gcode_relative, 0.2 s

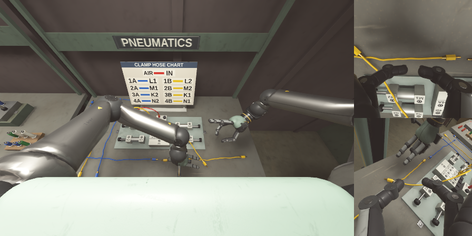R 384 -240 225, -43 75 -50, 65 64 41, 30, tips 0 -25 145, 23 102 129, 0 23 146, -23 103 129. L 283 -20 88, 5 -5 -100, 10 99 -5, 16, tips 0 17 129, 23 -102 129, 0 -16 130, -23 -103 129. Base. Head 0 57. Camera 125 -3 817, 54 0 -84, 0 -100 0

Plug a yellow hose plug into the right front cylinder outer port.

T1 G91 G1 X2.3 Y-2.3 Z1.6 A0.4 B1.0 C-0.1 S30.2
T2 G91 G1 X1.3 Y-48.2 Z-8.6 A-1.5 B0.2 C12.3 S15.2
